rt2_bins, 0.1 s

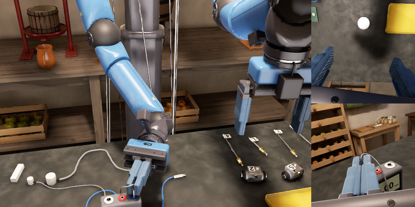R 670 -28 160, 96 -28 0, -28 -96 0, 5. L 683 216 312, 0 0 -100, 0 100 0, 94. Camera 1141 -13 633, -86 5 -51, 5 100 1

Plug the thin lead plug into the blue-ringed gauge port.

0 128 128 126 128 129 128 255 128 128 128 128 128 128 0
